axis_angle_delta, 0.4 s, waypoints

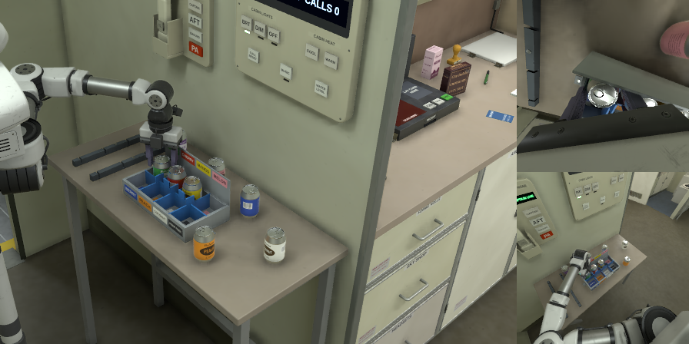R 663 98 78, 0 1 -100, 66 -75 -1, 61. Base. Camera -72 -1359 1152, 49 67 -56, 82 -57 4

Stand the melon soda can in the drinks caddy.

position: 1.1 -0.7 8.1; rotation: 0.12 -0.23 -0.97 7.3; gripper: 7.2
